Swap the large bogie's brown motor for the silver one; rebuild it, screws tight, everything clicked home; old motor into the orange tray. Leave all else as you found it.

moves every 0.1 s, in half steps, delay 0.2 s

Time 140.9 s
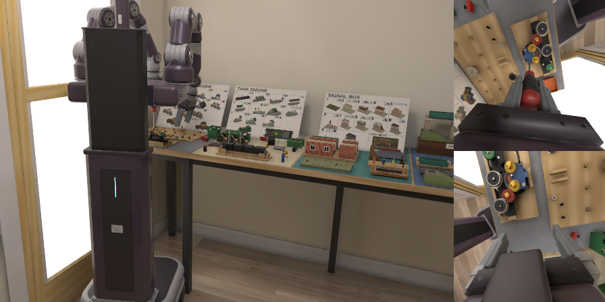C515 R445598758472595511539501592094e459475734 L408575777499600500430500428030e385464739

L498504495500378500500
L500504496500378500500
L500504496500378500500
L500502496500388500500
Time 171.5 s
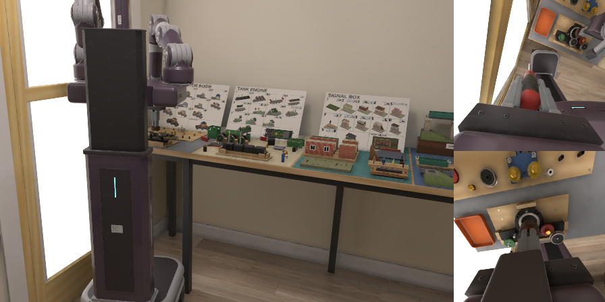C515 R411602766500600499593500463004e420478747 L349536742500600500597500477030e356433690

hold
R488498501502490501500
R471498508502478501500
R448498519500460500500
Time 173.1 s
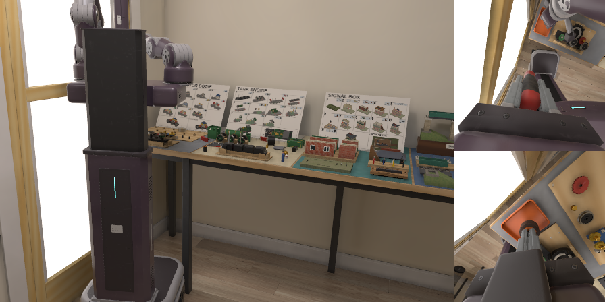C515 R372609781501600499579500561004e402500744 L349536743500600500597500477030e356433690

hold
R501508498
R500520500
R501530498
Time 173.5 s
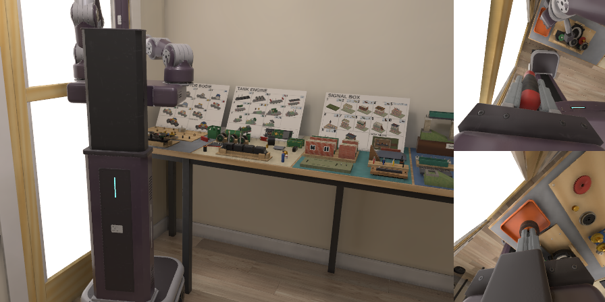C515 R373610781500600499579500561004e402501744 L349536742500600500597500477030e356433690

R501530498
R501524498
R501514498
R501506498
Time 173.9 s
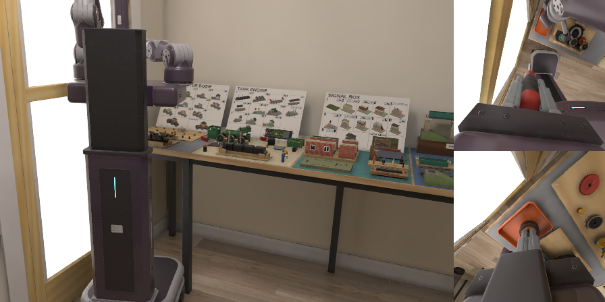C515 R372616781500600499579500561004e401506745 L349536743500600500597500477030e356433690

hold
hold
R501500498502500501514
hold
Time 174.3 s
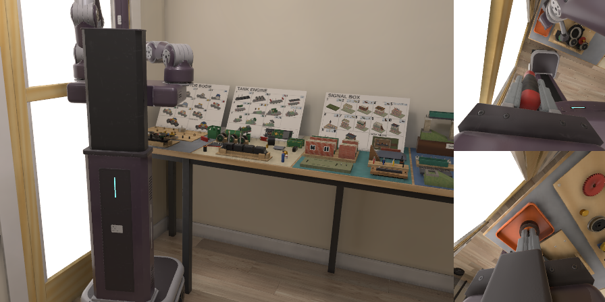C515 R372618781500600499579500561004e401508745 L349536742500600500597500477030e356433690

hold
hold
R504494497
R504480497
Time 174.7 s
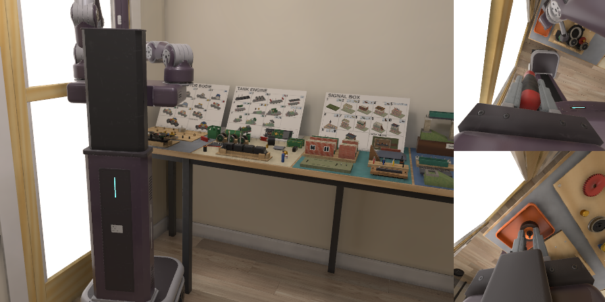C515 R372618781500600500579500561018e401508745 L349536743500600500597500477030e356433690

R504464500
R522452513502506501500
R546448530503512499500
R569464546504516500500
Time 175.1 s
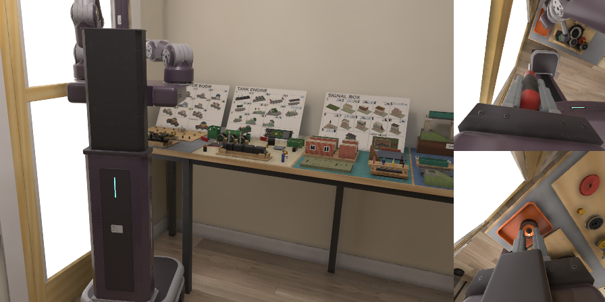C515 R373614781500600500579500561018e401505744 L349536742500600500597500477030e356433690

R586486557505520503500
R594498563507522504500
R596498564508524502500
R594498563508524502500
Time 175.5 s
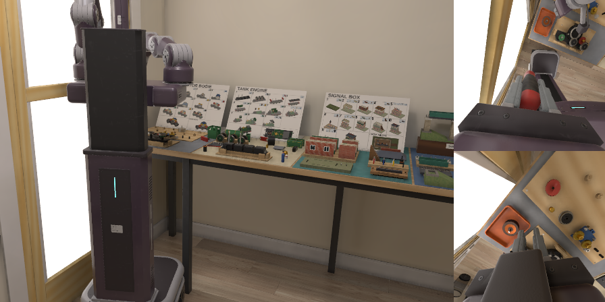C515 R385607790499600503586499551018e410498749 L349536742500600500597500477030e356433690

R594498563508524502500
R594498563508522502500
R594498563508522502500
R594498563508524502500
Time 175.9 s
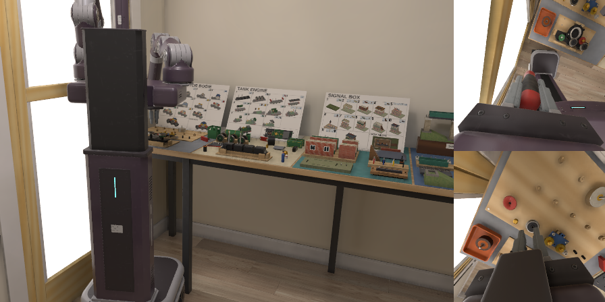C515 R404607804498600508593499536018e423499755 L349536742500600500597500477030e356433690

R594498563509524500500
R592498562509522500500
R587498559508522502500
R564506541506516501500
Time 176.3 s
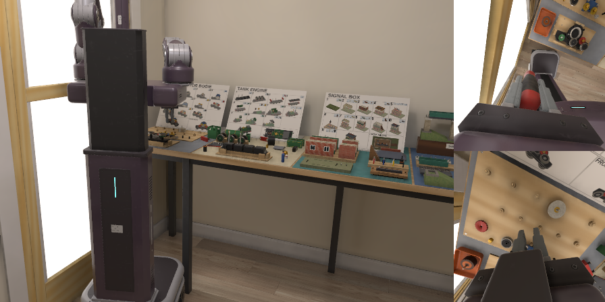C515 R424607818498599513598499520018e435504759 L349536742500600500597500477030e356433690

R538512523504510500500
R515510510
hold
hold
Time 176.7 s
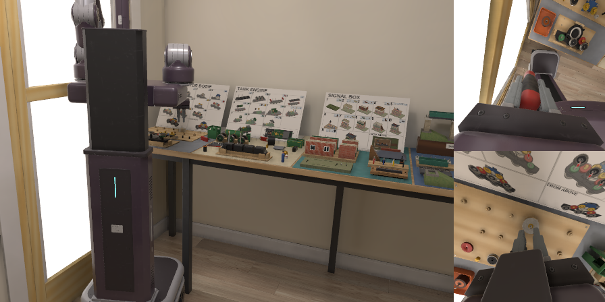C515 R437609827498599517600500508018e443512761 L349536742500600500597500477030e356433690

hold
R499512497502500501500 L501498498
R498526499502498501500
R498534499
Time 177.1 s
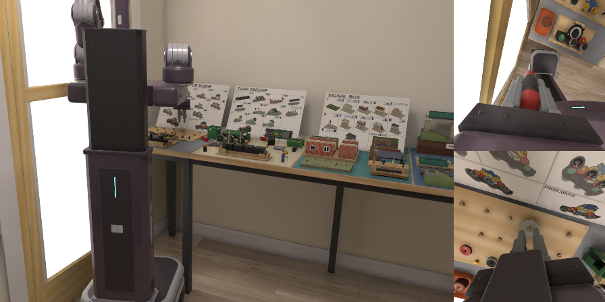C515 R438609828499598518600500508018e444513761 L349536742500600500597500477030e356433690

R498530499
R499518497
R501506498
hold
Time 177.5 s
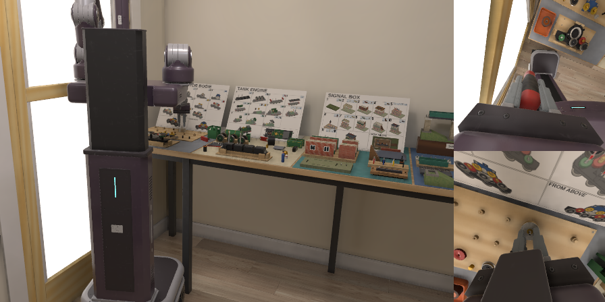C515 R437616828498598518600500509018e444520760 L349536743500600500597500477030e356433690

hold
R501496498502500501482
hold
hold
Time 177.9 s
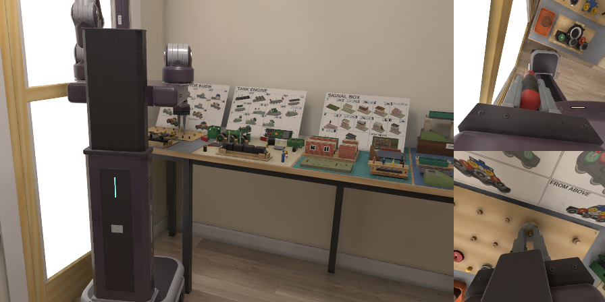C515 R437617828498598518600500509018e444521760 L349536742500600500597500477030e356433690

hold
R499496497
R499482497
R500462496
R498434490
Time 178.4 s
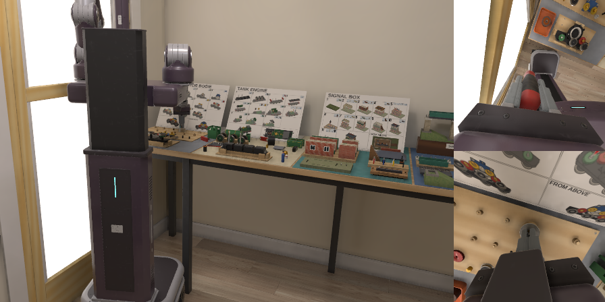C515 R437617828498598519600500509004e444520760 L349536743500600500597500477030e356433690

R492416476
R476430445498492499500
R464460417498484499500
R456484400498482499500
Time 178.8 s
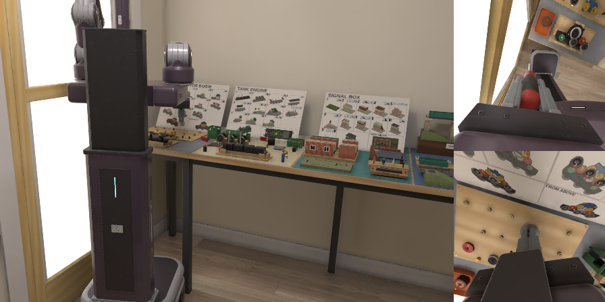C515 R437605826498598520600500509004e443505760 L349536743500600500597500477030e356433690

R456494397496484500500
R456500397496484500500
R456500397497484501500
R455500394497482501500
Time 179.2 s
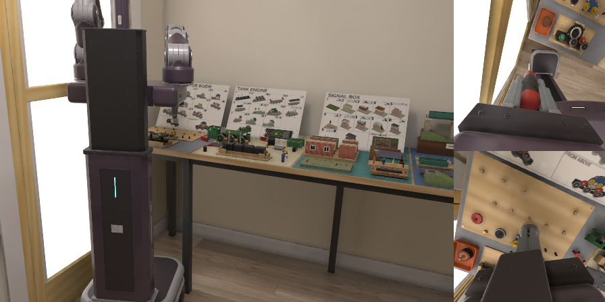C515 R428600807497598519598500520004e438487756 L349536742500600500597500477030e356433690

R456500397498484499500
R459500408498486499500
R463498419497486501500e470486467 Le500498500
R466500425497488501500e476496454 Le500498500
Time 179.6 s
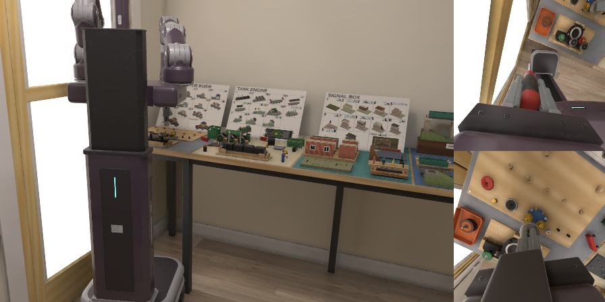C515 R419600786495598518595500531004e430479750 L349536742500600500597500477030e356433690

R471508429500488500500e482508446 Le500498500
R475518443500490500500e488520453 Le500498500
R485526468e493530474 Le500496500
R494526490e498528490 Le500496500
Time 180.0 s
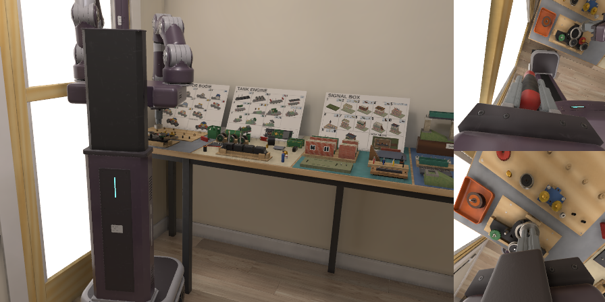C515 R413601771493598517592500539004e425478742 L349536743500600500597500477030e356433690

Re498514499
R501502498 Le500504500
R501498498500500500500
hold
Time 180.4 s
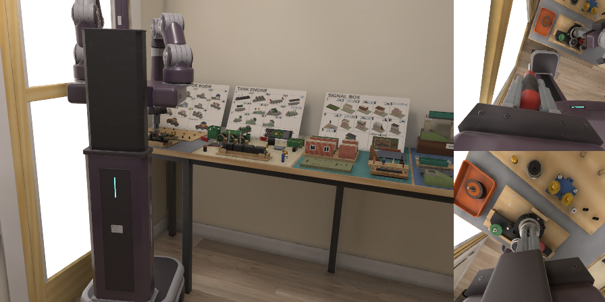C515 R411606767493598516591500541004e424483739 L349536742500600500597500477030e356432691

hold
R502508496
R500516496
R500516496
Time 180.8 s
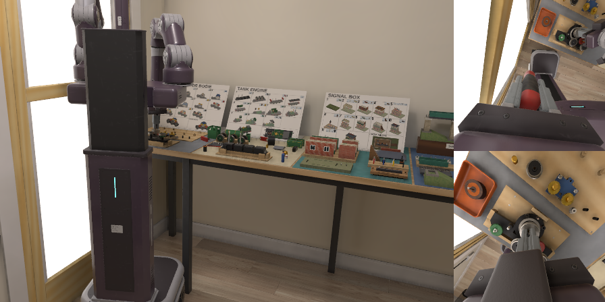C515 R411606767493598516591500541004e424482739 L349536742500600500597500477030e356433690

R499512497
R501510498
R502508496
hold
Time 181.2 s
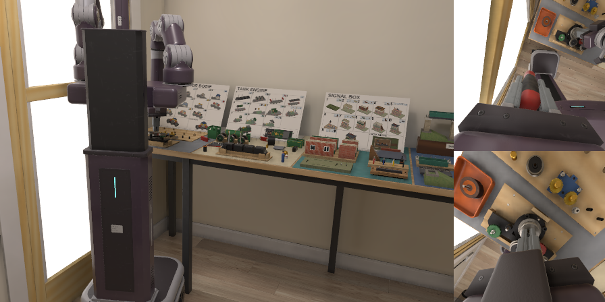C515 R411609767493598516591500541004e423486739 L349536743500600500597500477030e356433690

hold
hold
R501502498
R501506498
R501508498
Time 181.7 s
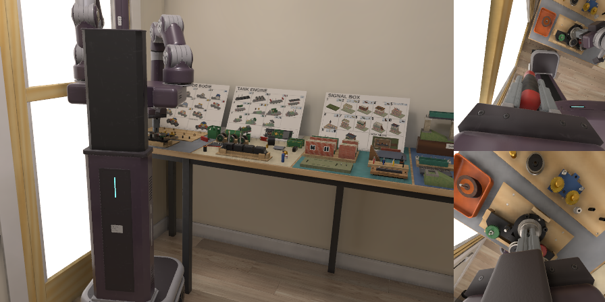C515 R411611766493598516591500541004e423487740 L349536743500600500597500477030e356433690

R501506498
hold
hold
R501502498500500500511
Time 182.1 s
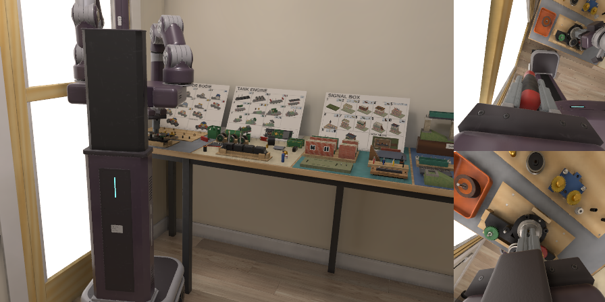C515 R411612766493598516591500541004e423488740 L349536742500600500597500477030e356433690

hold
hold
hold
R501490498
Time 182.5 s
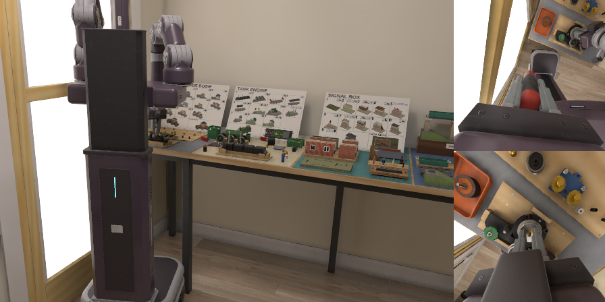C515 R411613766493598517591500541015e423489740 L349536742500600500597500477030e356433690

R502474496
R501472498
R501484498
hold
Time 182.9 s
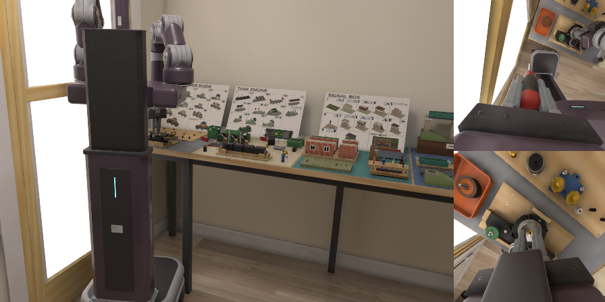C515 R411611766493598517591500541015e423487739 L349536743500600500597500477030e356433690

hold
R504494502498502499540e508500488 Le502500501
R507482508497508501540e513492488
R512476517496518500538e513486497
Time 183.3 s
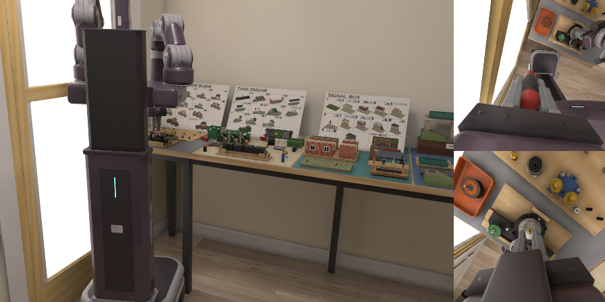C515 R411609766493598517591500541015e424485739 L349536742500600500597500477030e356433690

R518484527494526499500
R520494535492532498500
R521500538491536500500
R522498540493536501500
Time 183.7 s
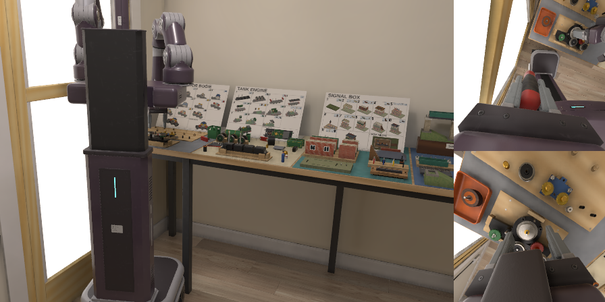C515 R413605770494599514595501531068e426483738 L349536742500600500597500477030e356433691

R523498539492534498500
R522498536492534498500
R521498538493536501500
R521498538493536501500
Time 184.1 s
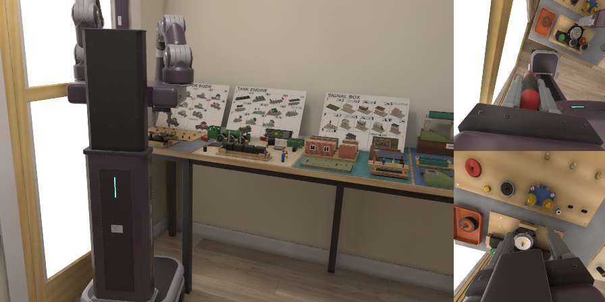C515 R417605779498600508600502505068e429486743 L349536743500600500597500477030e356433691

R521498538492534498500
R519500534492532498500
R518506531494530499500
R514514525496526500500
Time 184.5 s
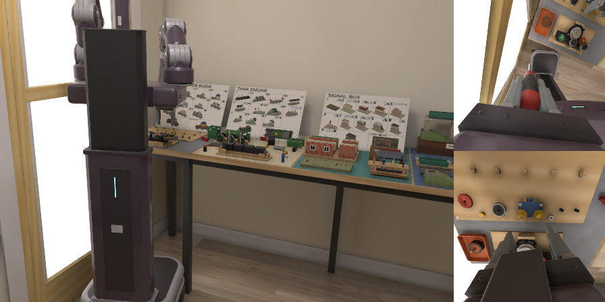C515 R421605787500600502598501479068e432490747 L349536743500600500597500477030e356433691

R507524513
R503524504
R501514498
hold
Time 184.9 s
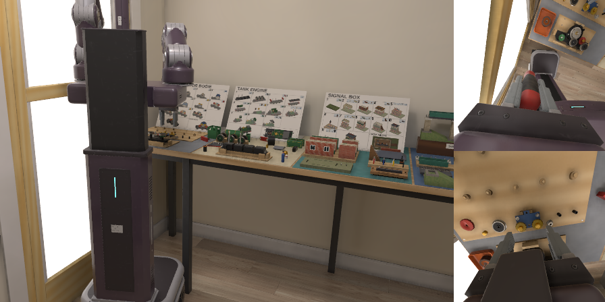C515 R424609792500600498593499462068e434497751 L349536743500600500597500477030e356433690

R501498498
hold
R501504498
R500516500502500501500
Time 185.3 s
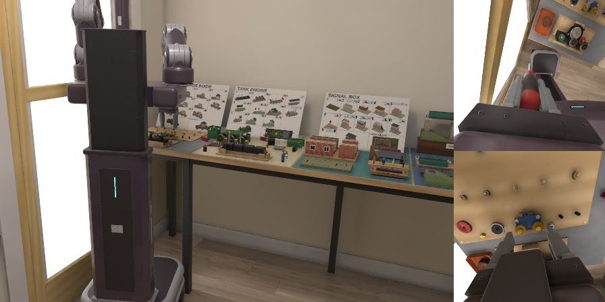C515 R424611792500600498593499462068e434498751 L349536742500600500597500477030e356433690

R500526500504500502500
R500530500
R501526498
R501514498
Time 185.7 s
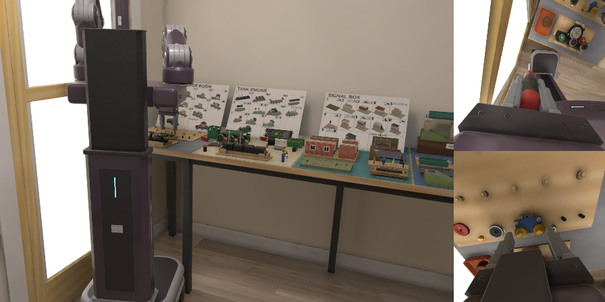C515 R424615793500600500593500462068e434501752 L349536743500600500597500477030e356433690

hold
hold
R501498498500500500460
R501498498500500500460
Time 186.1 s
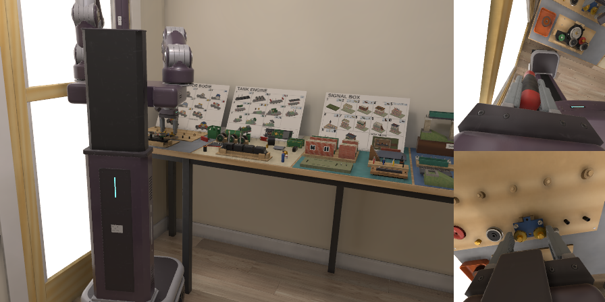C515 R424618793500600500593500462068e434504752 L349536743500600500597500477030e356433690

R501498498500500500460
R501498498500500500460
R501498498500500500460
R501498498500500500460
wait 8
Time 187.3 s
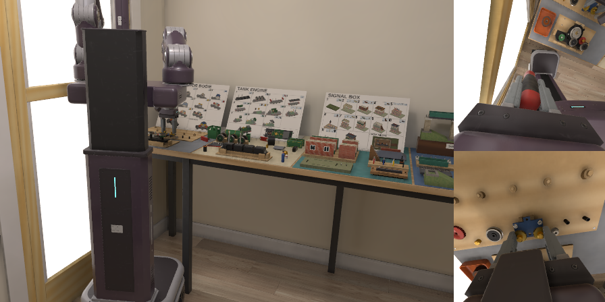C515 R424618793500600499593500462056e434504752 L349536743500600500597500477030e356433690

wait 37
R501488498
R502474496
R498452490
R492436480
R479446458
R467468432
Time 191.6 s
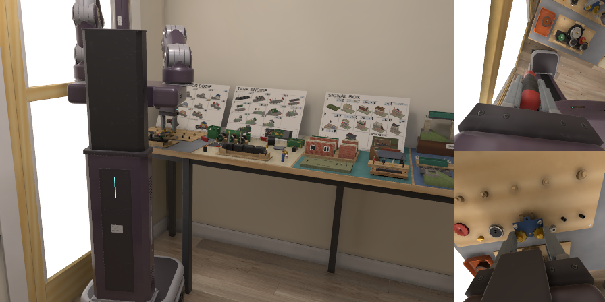C515 R424613792499600500593500462056e434499751 L349536743500600500597500477030e356433690

R460488419
R459496421497500501500
R469498437
R480498456
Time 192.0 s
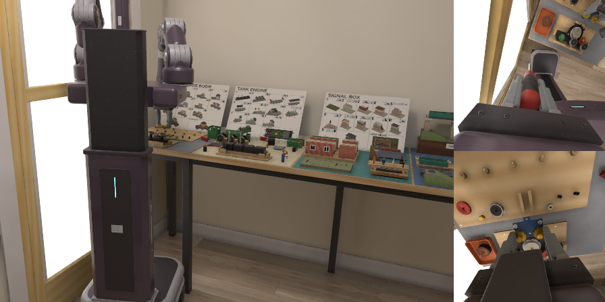C515 R418605781500600500593500462056e429488745 L349536742500600500597500477030e356433691

R489498477
hold
hold
hold
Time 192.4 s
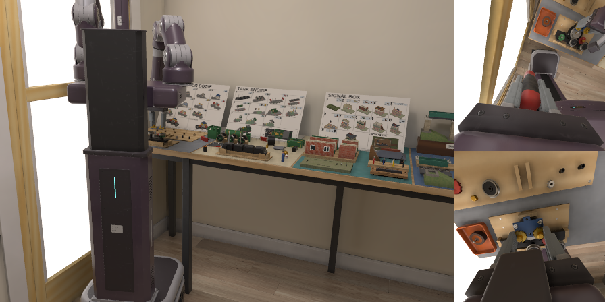C515 R413605771500600499593500462056e426485741 L349536742500600500597500477030e356433691

hold
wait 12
R496500489
R492502480
R493504479
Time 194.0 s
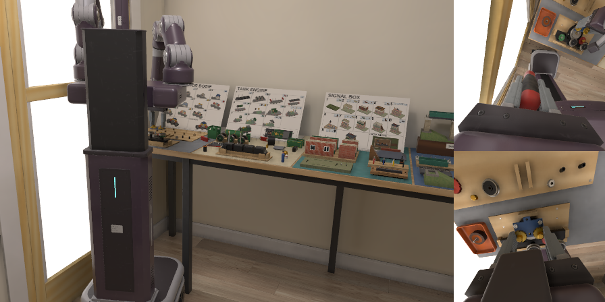C515 R413605771500600499593500462056e426485742 L349536743500600500597500477030e356433691

R495506484
R497510492
R499510497
R501506498
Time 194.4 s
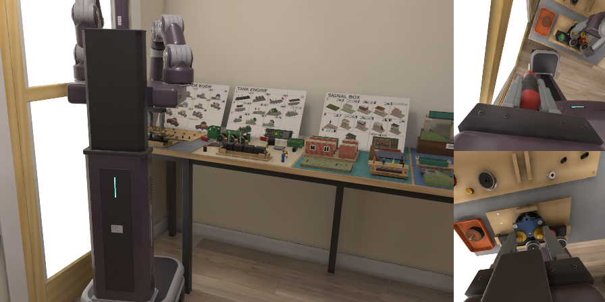C515 R411606767500600499593500462056e424486740 L349536742500600500597500477030e356433691

R501500498500500500500
hold
hold
hold
R502502496
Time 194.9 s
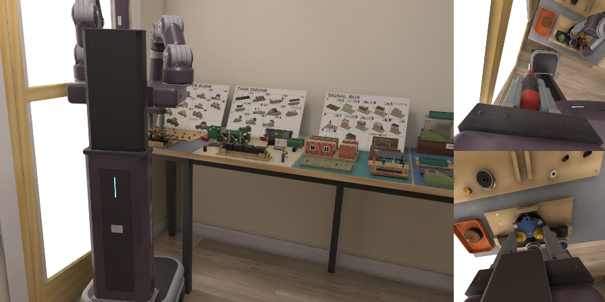C515 R411608768500600499593500462056e424487741 L349536743500600500597500477030e356433691

R502506496
R501508498
R501510498
R501510498
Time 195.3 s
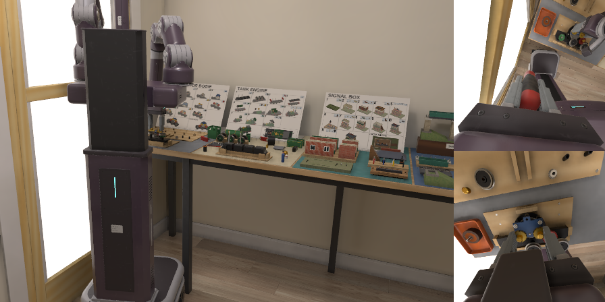C515 R411609767500600499593500462056e424488741 L349536743500600500597500477030e356433691

R501508498
R501504498
hold
hold
